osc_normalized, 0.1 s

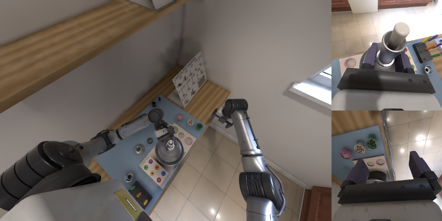R 628 -45 1030, 0 0 -100, 0 -100 0, 94. L 310 94 1062, -32 -83 -45, -93 37 0, 41. Base. Camera 209 41 1662, 36 30 -88, 64 -77 0

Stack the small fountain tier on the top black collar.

[0.000, 0.000, 0.000, 0.000, 0.000, 0.000, -1.00, 0.000, 0.001, 0.002, -0.002, 0.005, -0.001, -0.23, 0.000, 0.000, 0.000]
